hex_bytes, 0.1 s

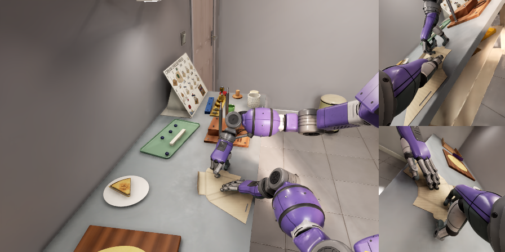R 109 706 883, -3 100 -4, -57 -5 -82, 27, tips 16 17 106, 16 76 107, 6 44 74, -10 40 66. L 188 725 731, -7 100 7, 69 9 -72, 30, tips 56 -104 74, 27 -143 96, 4 -154 101, -18 -145 97. Base. Camera 703, -2 48 88, 100 3 0

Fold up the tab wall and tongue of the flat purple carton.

80A82A803800800800B61800800800800800800800800800800800800800800800800800800D90800800800800800800800800800800800800800800800
